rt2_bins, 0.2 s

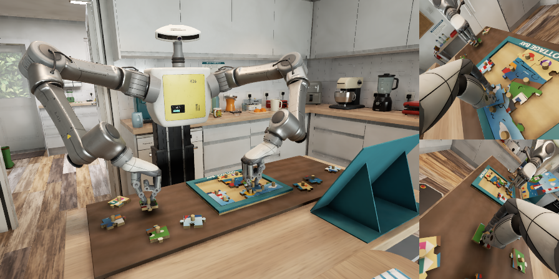R 536 -314 55, 1 -1 -100, 9 100 0, 0, tips 16 38 134, 18 61 136, 7 47 73, -10 45 65. L 610 36 54, 0 0 -100, 14 99 0, 1, tips 16 -38 134, 17 -63 136, 7 -47 80, -11 -44 71. Base. Camera 1256 -472 412, -86 45 -24, 47 88 -3

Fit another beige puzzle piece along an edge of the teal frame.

0 128 128 128 128 128 128 255 128 128 128 128 128 128 128 128 128 128 128 128 128 128 130 128 128 128 255 129 126 127 128 130 127 128 128 126 128 128 126 128 128 128
